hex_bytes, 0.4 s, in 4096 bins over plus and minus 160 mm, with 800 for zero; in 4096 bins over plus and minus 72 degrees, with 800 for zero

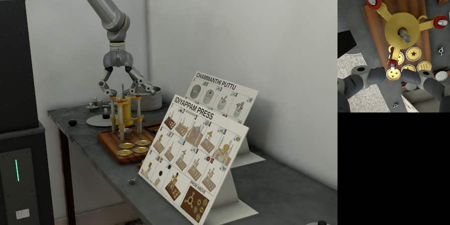R -197 438 1723, 0 100 0, 99 0 10, 22, tips 0 -24 158, 30 124 157, 0 21 160, -30 124 157. Base. Camera 1437, -1 29 96, 100 3 0

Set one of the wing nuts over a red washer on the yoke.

7CF7DF7E27F881B758DBA800800800800800800800800800800800800800800800
